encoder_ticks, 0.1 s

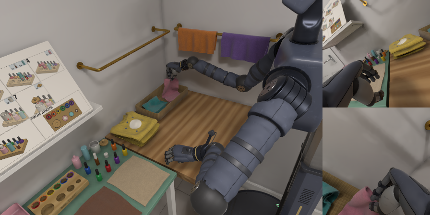R joints 30 14 -1 76 4 -45 12, 730 -338 171, 43 -5 -90, 88 -19 43, 2, tips 10 16 124, 19 28 115, 5 37 119, -12 47 122, -27 49 109. L joints 35 56 -95 124 -32 -77 117, 426 207 78, 45 -7 -89, -88 -23 -42, 32, tips 15 -24 124, 21 -70 126, 4 -70 125, -13 -71 122, -28 -73 109. Torso joints 795. Base. Camera 95 819 858, 43 -70 -58, -88 -47 -8
2395,2209,2037,2915,2094,1539,2188,2,10,16,124,19,28,115,5,37,119,-12,47,122,-27,49,109,2447,2688,970,3453,1683,1175,3383,32,15,-24,124,21,-70,126,4,-70,125,-13,-71,122,-28,-73,109,795,0,0,2048

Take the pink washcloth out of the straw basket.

2369,2212,2041,2922,2092,1628,2185,1,10,17,124,18,27,113,6,36,119,-12,47,122,-28,49,109,2447,2688,970,3453,1683,1175,3383,32,15,-23,125,21,-71,126,4,-71,126,-13,-70,121,-28,-73,109,795,0,0,2048
